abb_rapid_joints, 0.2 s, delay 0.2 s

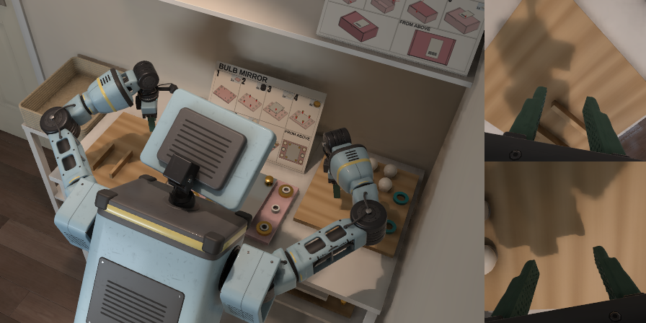R joints 137 43 -100 83 -89 95 -61, 603 -322 91, 2 -17 -98, -99 -17 1, 63. L joints 136 56 -81 97 98 -107 -18, 524 337 173, 1 0 -100, -87 -49 -1, 43. Torso joints 285. Base. Camera -596 -493 1470, 62 27 -74, 42 -91 2
T_ROB_R: MoveAbsJ [137.5,42.9,-100.4,83.0,-89.0,95.0,-60.9], vmax, fine, tool0;
T_ROB_R: g_MoveTo 62.6;
T_ROB_L: MoveAbsJ [136.1,56.3,-81.2,97.1,98.5,-107.0,-17.8], vmax, fine, tool0;
T_ROB_L: g_MoveTo 42.6;
Set_torso [284.8];
Set_base [0.0,0.0,0.0];

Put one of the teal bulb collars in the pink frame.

T_ROB_R: MoveAbsJ [136.7,43.0,-102.7,67.0,-98.7,91.0,-87.1], vmax, fine, tool0;
Set_base [0.0,0.1,0.0];
